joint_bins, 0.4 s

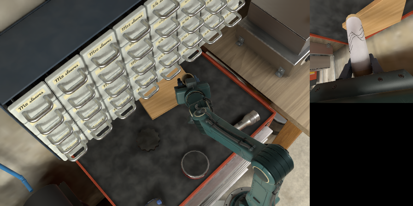R joints 3 2 127 23 1 17, 449 -135 166, 68 -43 -59, 53 85 -1, 45. Camera 23 298 1277, 36 -24 -90, -67 -74 -7

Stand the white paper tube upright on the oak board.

146 154 105 74 115 89 95
